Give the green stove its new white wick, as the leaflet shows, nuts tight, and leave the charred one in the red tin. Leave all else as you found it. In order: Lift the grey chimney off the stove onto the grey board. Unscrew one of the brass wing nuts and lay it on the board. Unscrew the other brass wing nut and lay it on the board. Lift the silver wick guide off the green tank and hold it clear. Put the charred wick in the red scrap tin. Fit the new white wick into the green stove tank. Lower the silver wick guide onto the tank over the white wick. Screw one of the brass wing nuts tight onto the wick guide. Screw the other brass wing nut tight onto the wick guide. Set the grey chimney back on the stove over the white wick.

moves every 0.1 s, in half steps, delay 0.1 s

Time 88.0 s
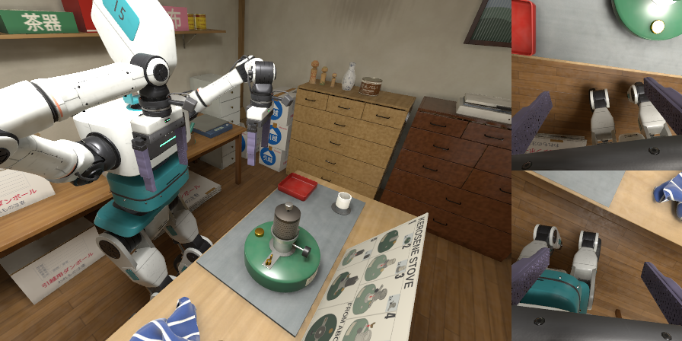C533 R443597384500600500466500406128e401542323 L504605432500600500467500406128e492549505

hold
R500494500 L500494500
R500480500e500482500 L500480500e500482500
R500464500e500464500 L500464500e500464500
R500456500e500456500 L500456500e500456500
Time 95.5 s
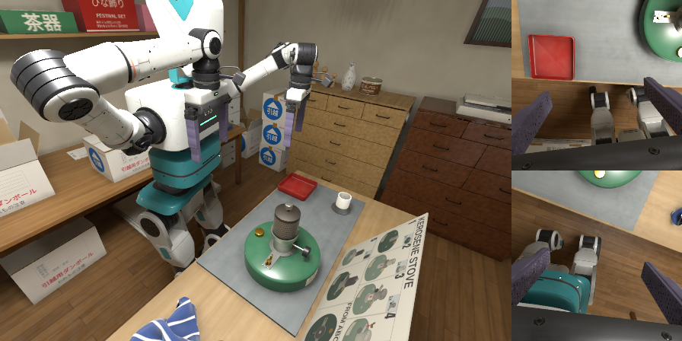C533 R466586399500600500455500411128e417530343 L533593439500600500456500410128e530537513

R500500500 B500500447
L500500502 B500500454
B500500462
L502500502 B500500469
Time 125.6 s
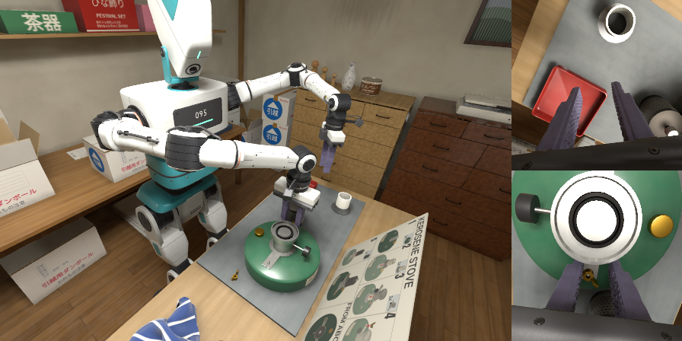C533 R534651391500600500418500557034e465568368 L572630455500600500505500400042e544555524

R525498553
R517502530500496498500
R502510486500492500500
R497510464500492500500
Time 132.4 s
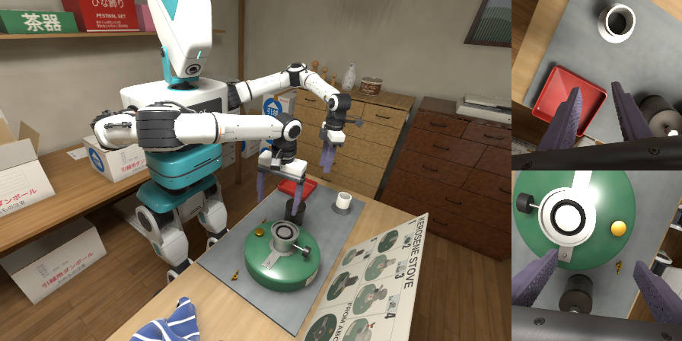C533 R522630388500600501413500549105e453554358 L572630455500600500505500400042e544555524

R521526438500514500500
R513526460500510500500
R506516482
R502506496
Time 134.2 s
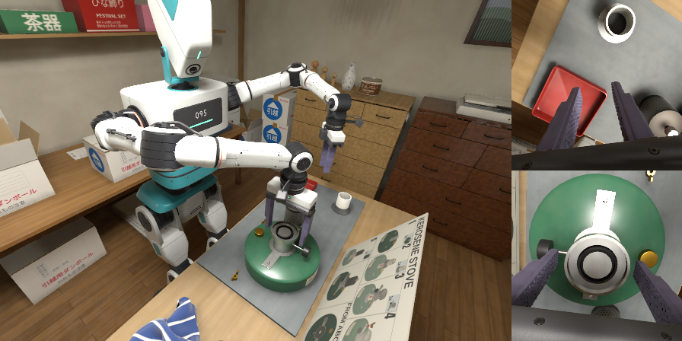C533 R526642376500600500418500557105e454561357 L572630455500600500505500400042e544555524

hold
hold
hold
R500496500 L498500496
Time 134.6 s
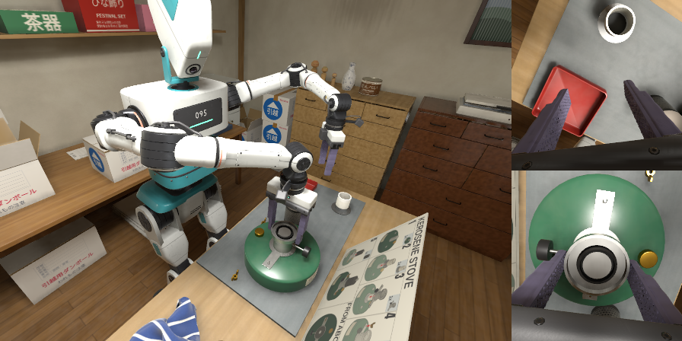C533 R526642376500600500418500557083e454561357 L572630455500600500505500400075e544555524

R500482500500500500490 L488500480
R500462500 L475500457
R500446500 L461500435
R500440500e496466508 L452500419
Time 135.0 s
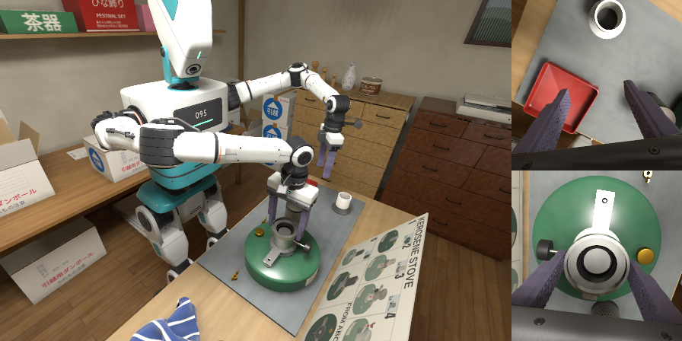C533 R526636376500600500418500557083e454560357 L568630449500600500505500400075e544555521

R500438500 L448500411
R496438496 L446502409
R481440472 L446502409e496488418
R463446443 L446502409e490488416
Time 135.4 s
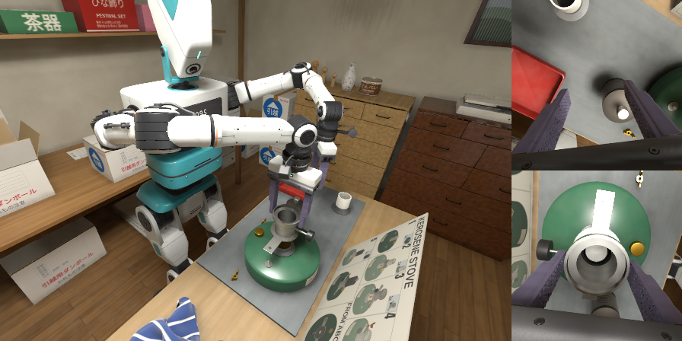C533 R524621374500600500418500557083e451551357 L556631427500600501505501400075e545551500

R448466421 L446500407e486492416
R440484413 L446502409
R438496409 L448504409
R438502409 L448506409
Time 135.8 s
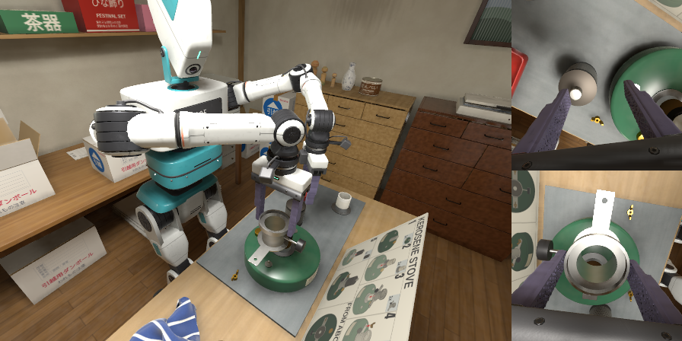C533 R512616356500600501418500557083e437550346 L544631407500600501505501400075e541551480

R438506409 L446506409
R440510411e439508469 L446508411
R440516413e443506475 L448508411
R444520417e448514477 L452512415
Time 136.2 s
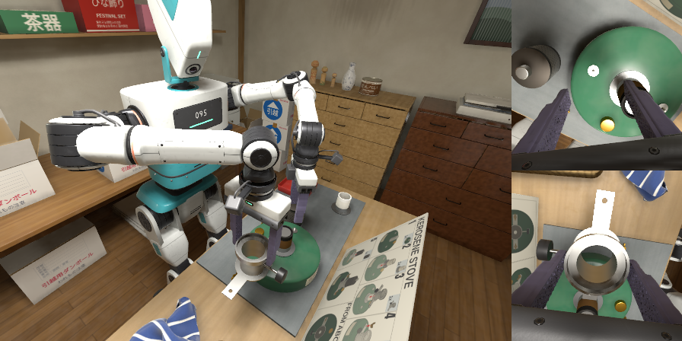C533 R498619336500600501418500557083e423552339 L532633387500600501505501400075e533555461

R457524435 L461516433
R471526457498500500500 L475518455
R486514480 L488512480
hold
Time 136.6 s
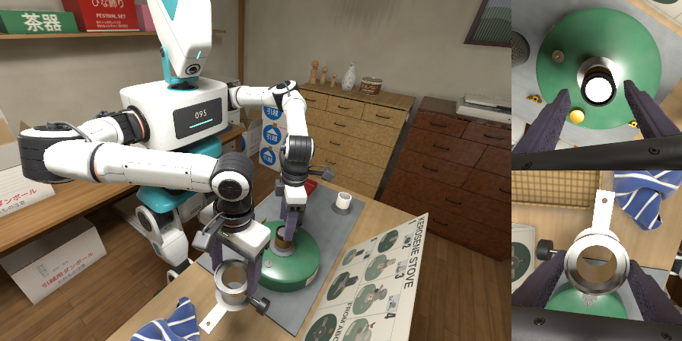C533 R491624325500600500418500557083e417555336 L526636376500600501505501400075e526559451

hold
hold
R500500500
hold
L500510500
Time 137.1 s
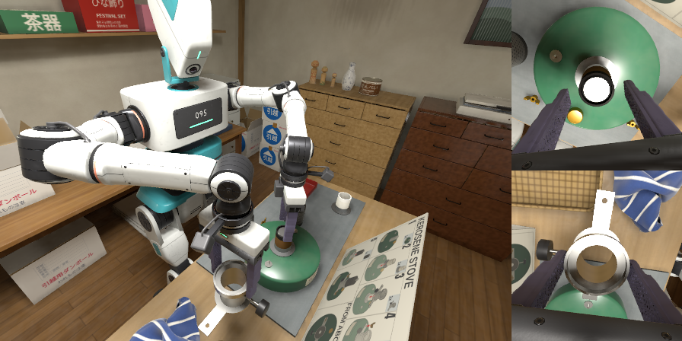C533 R491624325500600500418500557083e417555336 L526636376500600500505500400075e526559451

L500528500
L500540500
L500536500
L500524500
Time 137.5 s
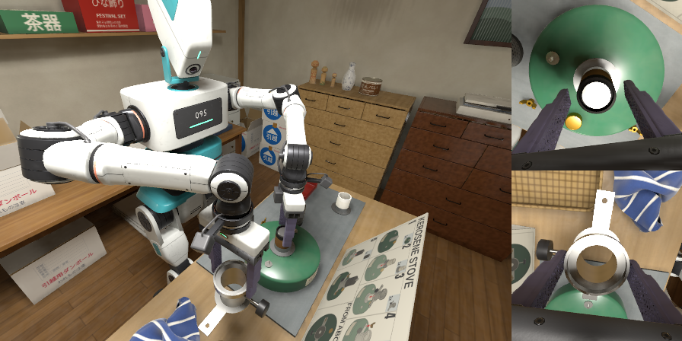C533 R491624325500600500418500557083e417555336 L526643376500600500505500400075e526562450

hold
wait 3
L500500500500500500469
hold
hold
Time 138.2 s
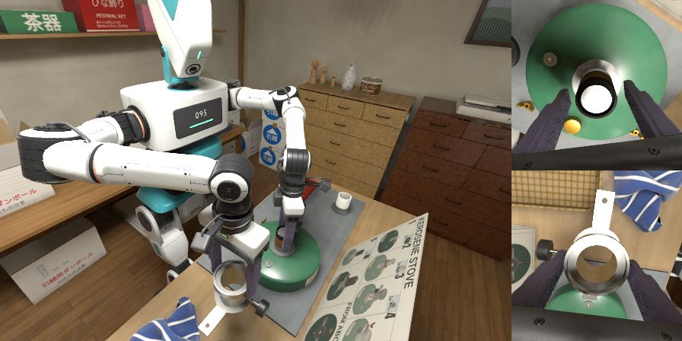C533 R491624325500600500418500557083e417555336 L526644376500600500505500400075e526563450

hold
hold
hold
L500496500
L500480500
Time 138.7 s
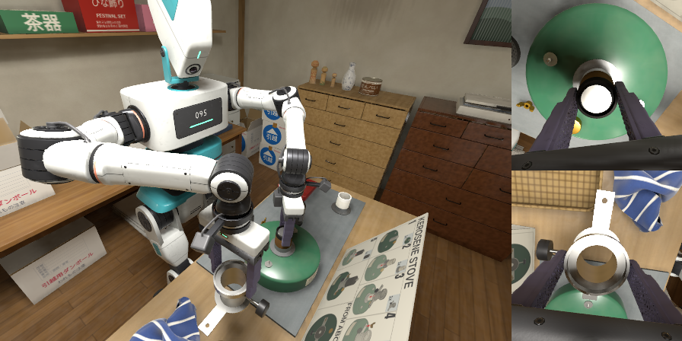C533 R491624325500600500418500557083e417555336 L526644376500600500505500400051e526563450

L500462500500500500490
L500448500e494468508
L500440500
L500436500
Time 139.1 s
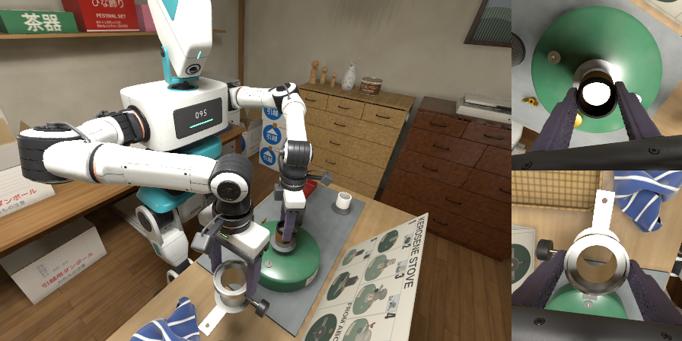C533 R491624325500600500418500557083e417555336 L526637376500600500505500400050e526559451

L500438506
L509448536
L520460572
L528478593
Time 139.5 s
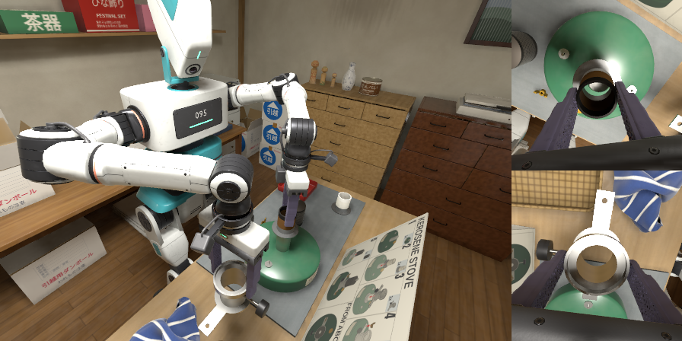C533 R491624325500600500418500557083e417555336 L526624379501600500505500400050e526552455

L528494601500500502500e550474597
L528506605e544482601
L528510605e536490599
L530514605
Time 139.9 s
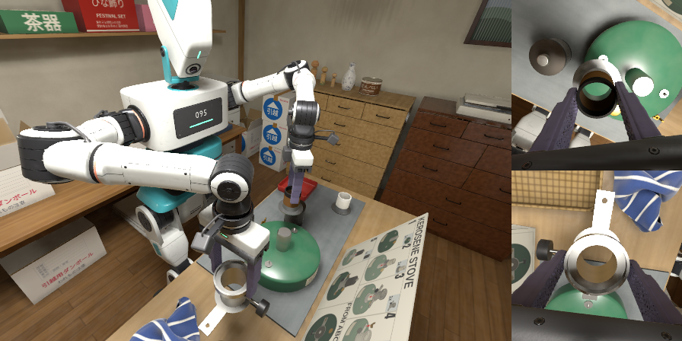C533 R491624325500600500418500557083e417555336 L533622401500600499504499400050e537546476

L530516603
L528520603
L528522603
L528524603e506514596
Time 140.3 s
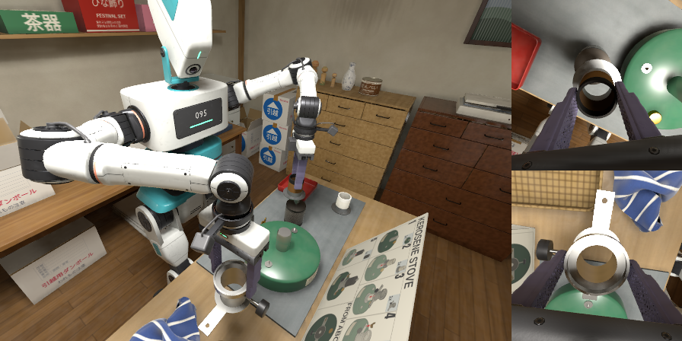C533 R491624325500600500418500557083e417555336 L539625423500600499505499400050e543547498

L528526601e500518594
L528528599e496526594
L528532599e490532592
L526536597e484536590
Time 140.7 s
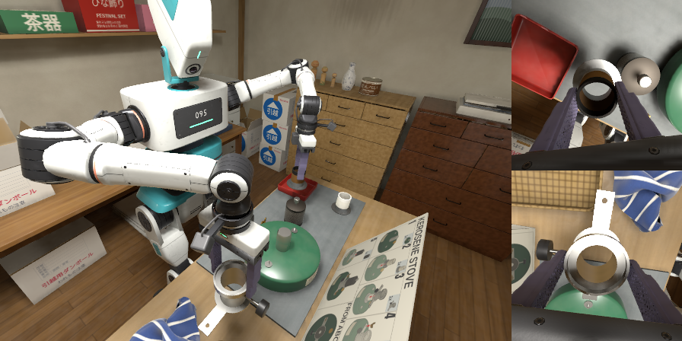C533 R491624325500600500418500557083e417555336 L546632448500600499504499400050e543554525

L526540595e480544584
L524548589
L522554580
L515552556e483546544
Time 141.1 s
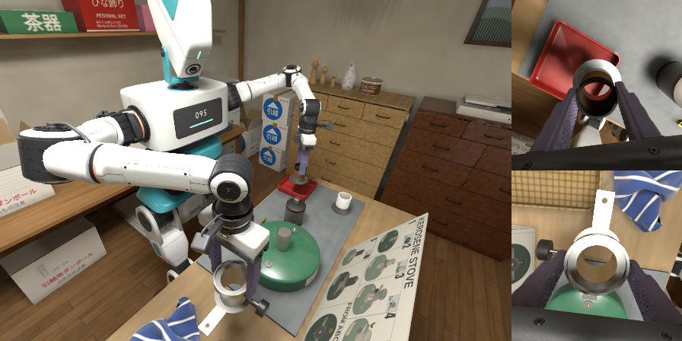C533 R491624325500600500418500557083e417555336 L551640466500600499504499400050e539561540

L509544530e492532524
L504526512e498510506
hold
hold
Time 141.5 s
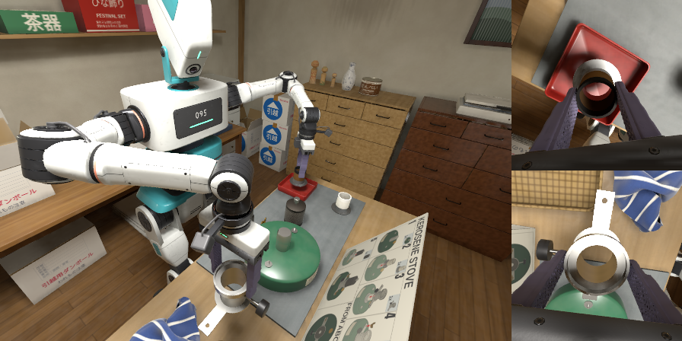C533 R491624325500600500418500557083e417555336 L553650474500600500505500400050e537568546

L500498500
L500502500
L500518500
L500534500
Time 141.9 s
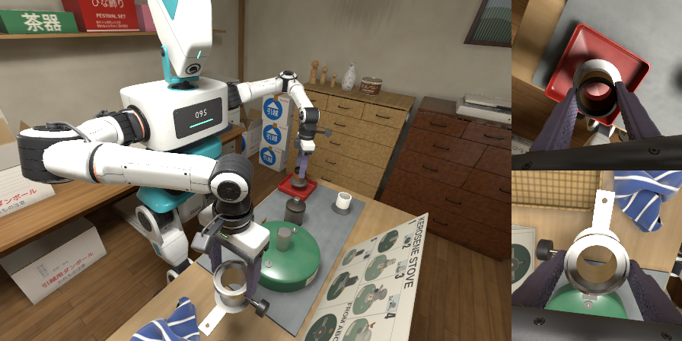C533 R491624325500600500418500557083e417555336 L553650474500600500505500400050e537568546

L500536500
L500530500e504520496
L500522500e502514498
L500516502e502508496
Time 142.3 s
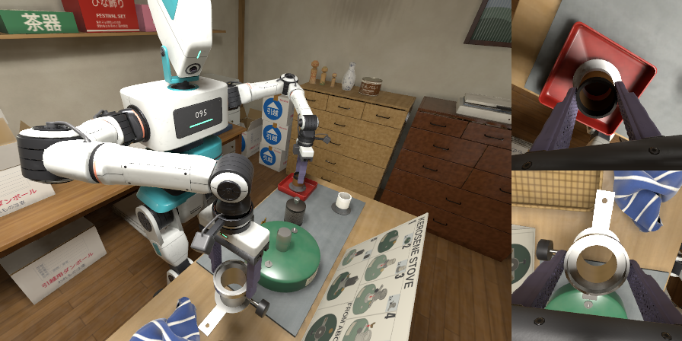C533 R491624325500600500418500557083e417555336 L553658474500600500505500400050e538571545

L500506500
hold
hold
hold
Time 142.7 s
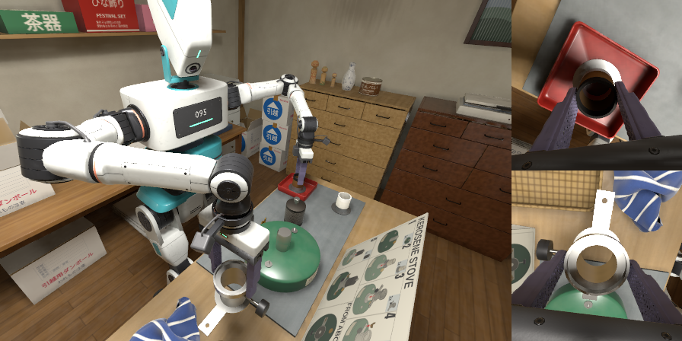C533 R491624325500600500418500557083e417555336 L553659474500600500505500400050e538571545

L500502500500500500525
hold
hold
hold
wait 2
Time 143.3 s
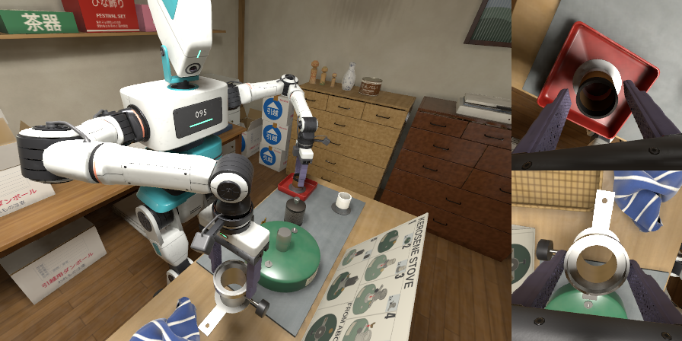C533 R491624325500600500418500557083e417555336 L553659474500600500505500400075e538571545

L500494500
L500468500
L504444496
L524440481
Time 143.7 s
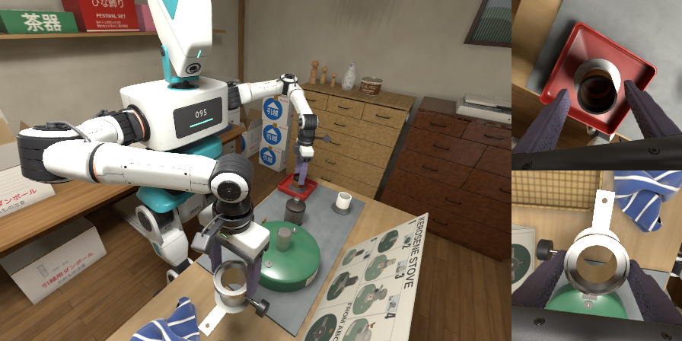C533 R491624325500600500418500557083e417555336 L553653474500600500504500400075e537570546

L549450463
L567468449e529470437
L577486442
L581494440
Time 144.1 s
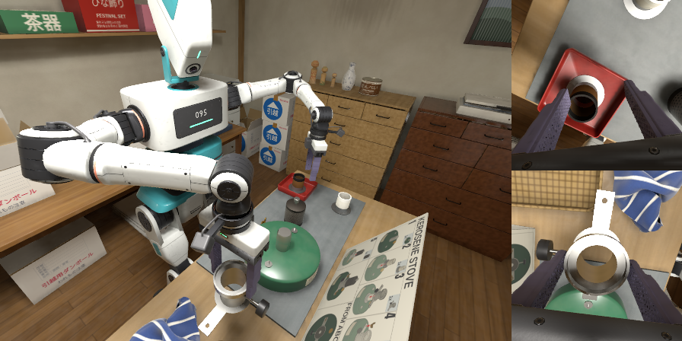C533 R491624325500600500418500557083e417555336 L565645465500600500505500400075e541566538

L579502440
L579508438
L581512438
L579516442
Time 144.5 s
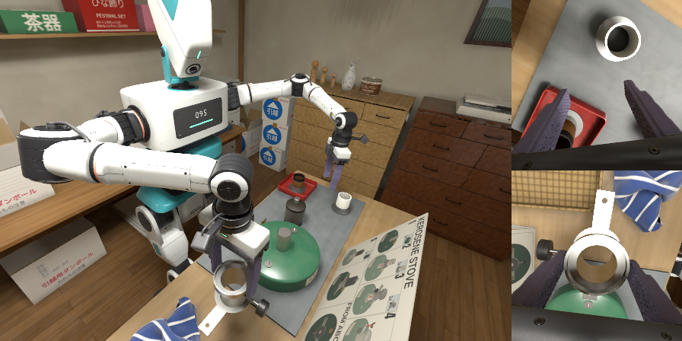C533 R491624325500600500418500557083e417555336 L584646450499600500505500400075e548566514

L573520446
L557526457
L539526471
L520516488
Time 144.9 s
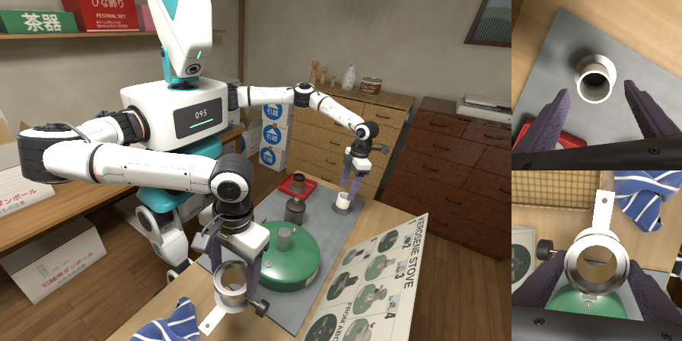C533 R491624325500600500418500557083e417555336 L597651440499600500505500400075e549571497

hold
hold
hold
L494500510
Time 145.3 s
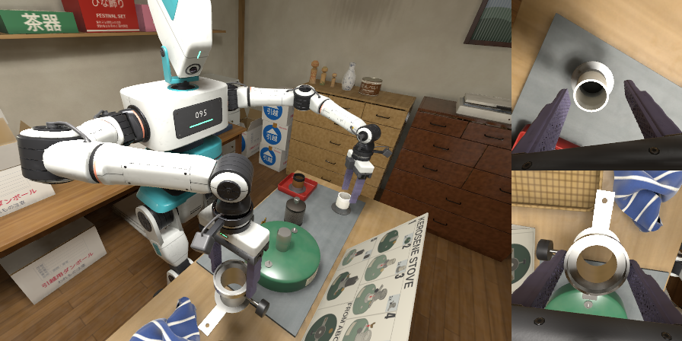C533 R491624325500600500418500557083e417555336 L597651440500600500505500400075e549572497

L486504516
L488520514e502498516
L496538506
L500540498
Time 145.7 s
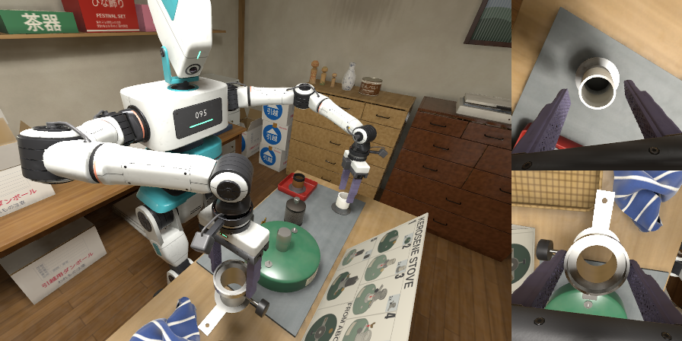C533 R491624326500600500418500557083e417556336 L595656443500600500505500400075e549572500

L500532498
L500516500
hold
hold
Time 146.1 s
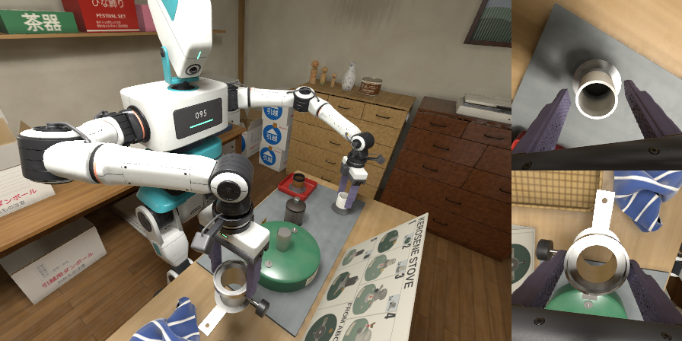C533 R491624325500600500418500557083e417555336 L596660442500600500505500400075e550574499

hold
L500498500500500500469
hold
L500500500
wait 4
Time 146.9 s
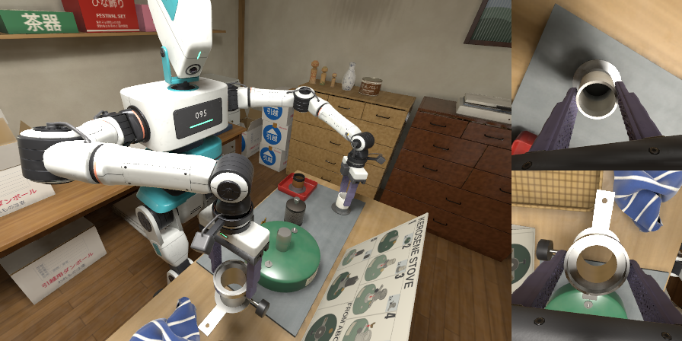C533 R491624325500600500418500557083e417555336 L596660442500600500505500400051e550574499

hold
L500494500
L500486500500500500490
L492468494
L476448480
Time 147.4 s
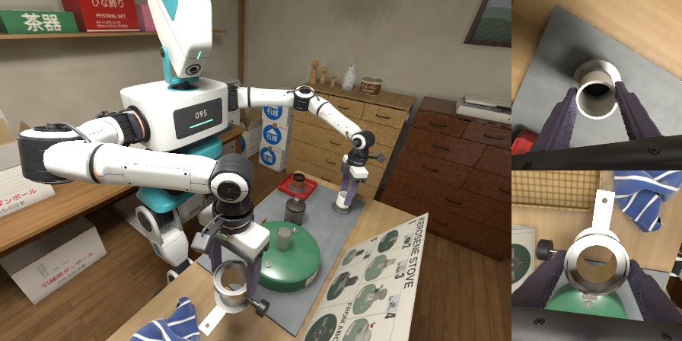C533 R491624325500600500418500557083e417555336 L595657442500600500505500400051e549572500

L459438463
L443440447
L435448439
L433456437
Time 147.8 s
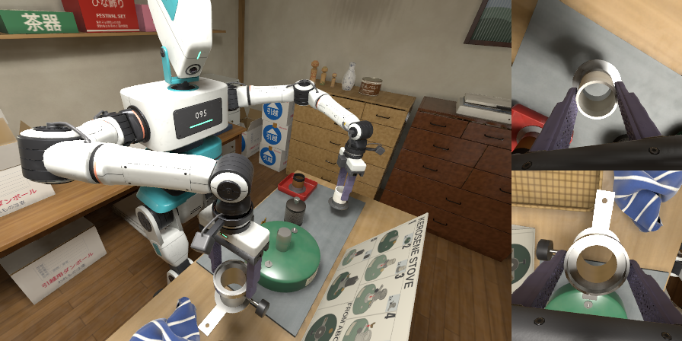C533 R491624325500600500418500557083e417555336 L584644431501600500505500400050e549565497

L431460435e491472462
L429462435e489472458
L429464433e487478456
L429468433e485482452
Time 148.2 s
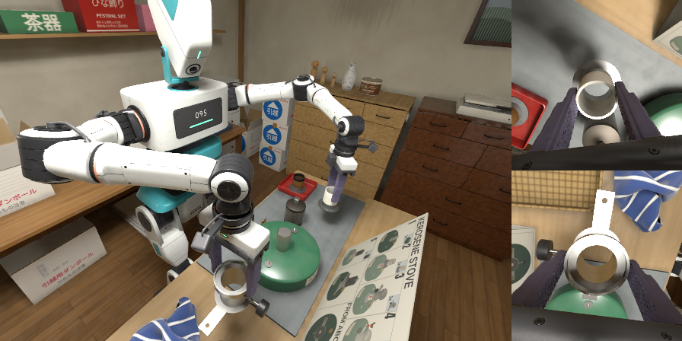C533 R491624325500600500418500557083e417555336 L570636419500600500505500400050e547561491

L427470432e481480448
L427470432
L427472432
L427474430
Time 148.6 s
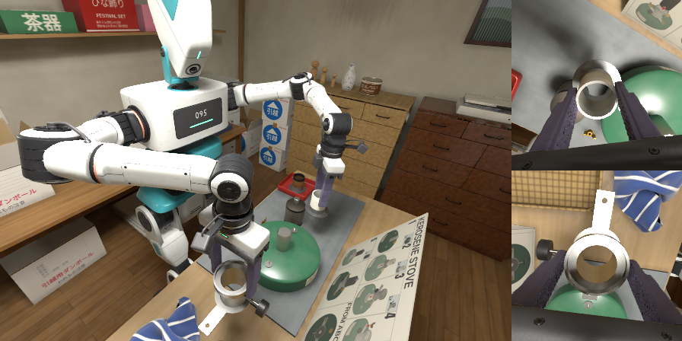C533 R491624325500600500418500557083e417555336 L553629402500600500505500400050e541556476

L427476430
L427478430
L427480432
L429484433
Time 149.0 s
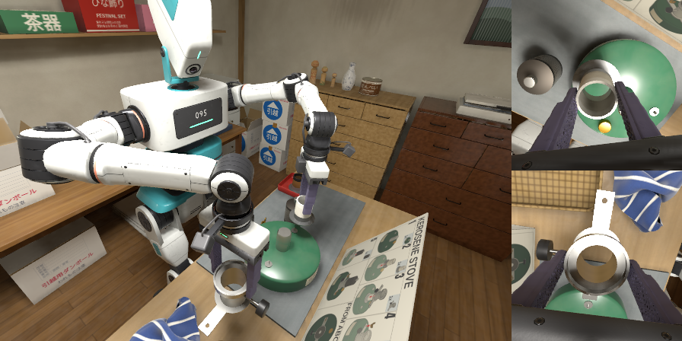C533 R491624325500600500418500557083e417555336 L537624387500600501505501400050e533555462

L437492441
L453502457
L473504473
hold
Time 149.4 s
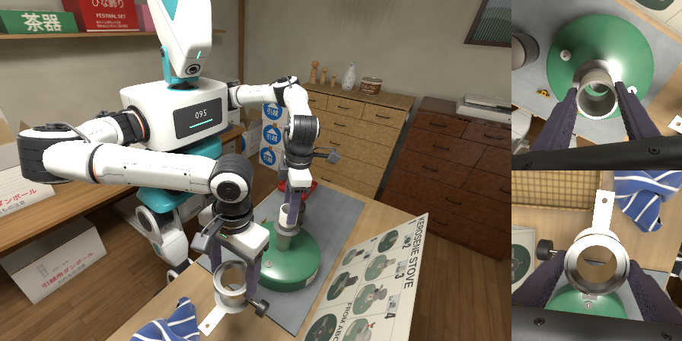C533 R491624325500600500418500557083e417555336 L526624377500600500505500400050e525556452

L500500498
hold
hold
L500506502e498494498
